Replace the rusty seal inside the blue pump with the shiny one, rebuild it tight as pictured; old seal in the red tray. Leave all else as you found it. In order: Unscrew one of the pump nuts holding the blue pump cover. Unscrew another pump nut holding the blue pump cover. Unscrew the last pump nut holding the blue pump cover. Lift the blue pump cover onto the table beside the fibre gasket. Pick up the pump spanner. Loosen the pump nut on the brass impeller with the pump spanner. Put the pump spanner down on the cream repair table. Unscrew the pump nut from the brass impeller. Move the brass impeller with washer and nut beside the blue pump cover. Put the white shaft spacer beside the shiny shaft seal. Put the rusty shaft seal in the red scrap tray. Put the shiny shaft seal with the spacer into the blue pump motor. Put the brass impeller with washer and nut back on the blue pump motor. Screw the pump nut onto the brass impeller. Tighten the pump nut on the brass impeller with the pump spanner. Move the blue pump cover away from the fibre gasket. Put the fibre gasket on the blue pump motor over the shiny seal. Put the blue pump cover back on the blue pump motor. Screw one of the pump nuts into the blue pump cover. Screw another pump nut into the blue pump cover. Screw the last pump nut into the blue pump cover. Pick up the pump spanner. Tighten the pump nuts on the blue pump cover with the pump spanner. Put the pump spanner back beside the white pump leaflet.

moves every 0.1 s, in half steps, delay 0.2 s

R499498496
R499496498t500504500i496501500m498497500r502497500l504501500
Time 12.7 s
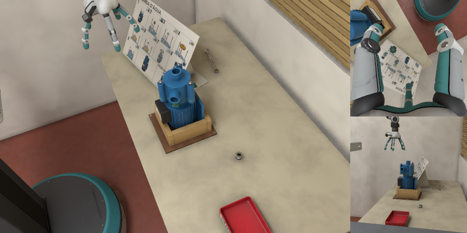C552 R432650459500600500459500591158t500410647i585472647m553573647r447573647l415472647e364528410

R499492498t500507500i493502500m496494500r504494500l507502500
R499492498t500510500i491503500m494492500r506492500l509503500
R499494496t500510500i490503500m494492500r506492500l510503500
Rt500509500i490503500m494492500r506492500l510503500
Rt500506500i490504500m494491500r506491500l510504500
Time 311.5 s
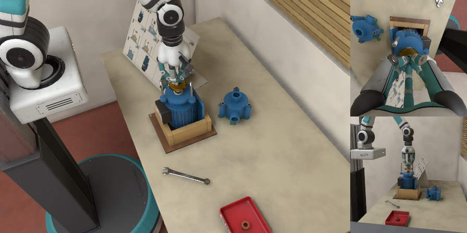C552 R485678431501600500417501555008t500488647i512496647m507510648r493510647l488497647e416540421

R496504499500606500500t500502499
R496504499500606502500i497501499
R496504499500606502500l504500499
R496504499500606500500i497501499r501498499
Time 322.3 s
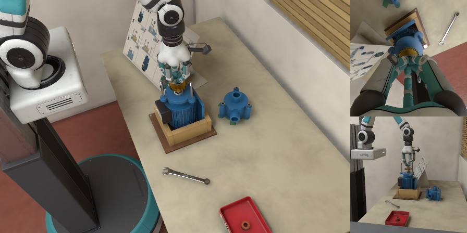C552 R484678431500600500417500444007t500489646i510498645m505511646r491508646l489496646e416541421

R499498498502394500500r501501500l499500500
R498500500502394500500t500499501
R499500498500394500500r501500500
R499498498500392500500
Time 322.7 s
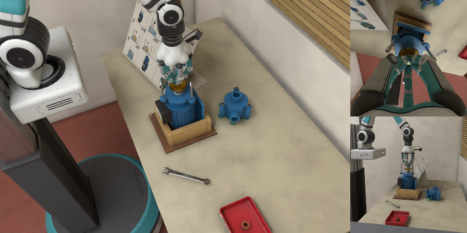C552 R484678431500600500481500402009t500488646i512497647m507511647r492510647l488496647e416541421

R499498498500392500500
R498500500500394500500
R498500500502394500500
R499498498502394500500
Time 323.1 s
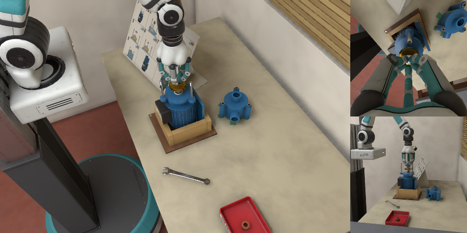C552 R484678430500600500557500418009t500487647i512496647m507511647r492510647l487496647e416541421

R499498498500394500500m500499499
R499500498500394500500
R500500500500394500500m500500499
R500498498500392500500
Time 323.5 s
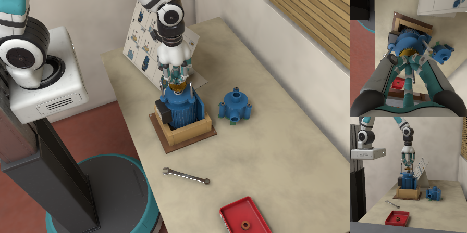C552 R484678430500600500599500483009t500487647i512496647m507510647r492510647l487496647e416541421

R499498498500392500500
R499498498500394500500
R498498500502394500500
R498498500502394500500
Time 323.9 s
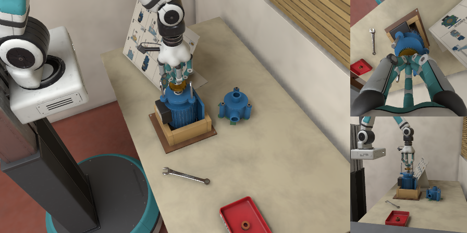C552 R484678430500600500581500559010t500487647i512496647m507511647r492510647l487496647e416541421

R499500498500394500500
R499500498500394498500
R498498500500392498500
R499498498500392500500
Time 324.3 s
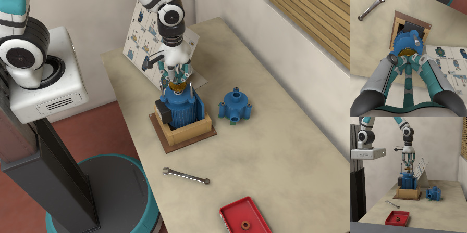C552 R484678430500600500515500599010t500487647i512496647m507511647r492510647l487496647e416541421

R499498498500394500500
R499500498500394500500
R498500500500394500500
R498498500500394500500
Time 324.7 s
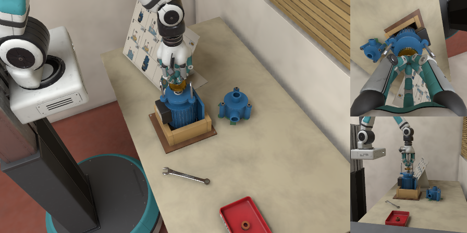C552 R484678430500600500440500580010t500487647i512496647m507511647r492510647l487496647e416541421

R499498498500394500500
R499498498500424500500
R499498498500468500500
hold
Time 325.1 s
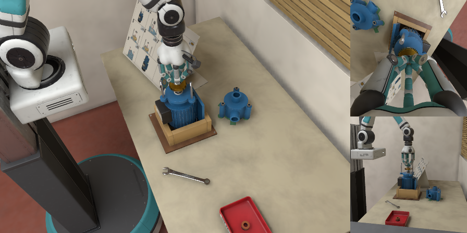C552 R484678430500600500401500516010t500487647i512496647m507511647r492510647l487496647e416541421

hold
R498508500
R498516500502508500500
R499512498502542500500
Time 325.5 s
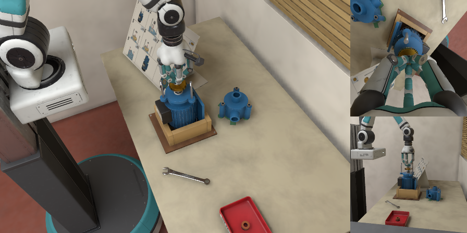C552 R484678430500600499400500509010t500487647i512496647m507511647r492510647l487496647e416541421

R496508499500582500500t500501499i499500500m500499500
R496506499500602500500t500502499l501500500
R498506500500606500500i499501500l502500500
R498506500500606500500t500503498
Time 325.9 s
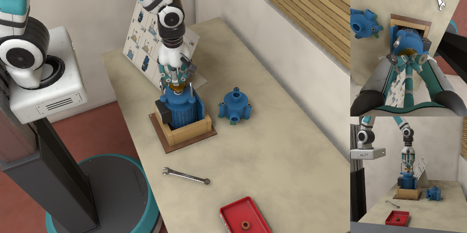C552 R484679430500600500412500547011t500485648i512495647m508511647r494511647l487496647e417541421

R498506500500606500500t500504498
R496506499500608500500r498498500l503499500
R496506499500608502500i499503499r498498499
R496506499500606502500t500504498m498500499l503498499
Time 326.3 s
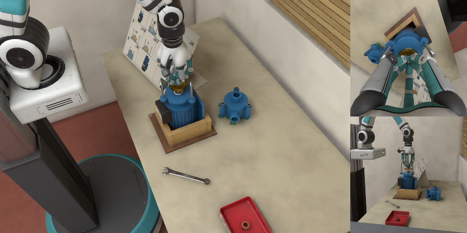C552 R485679430500600500470500595011t500486647i512494647m509510647r494511647l487497647e417541421

R496506499500606500500i499503499r499497499
R496506499500606500500t500504498l503497499
R496506499502608500500t500504498m498499500
R498506500502608500500l504496499
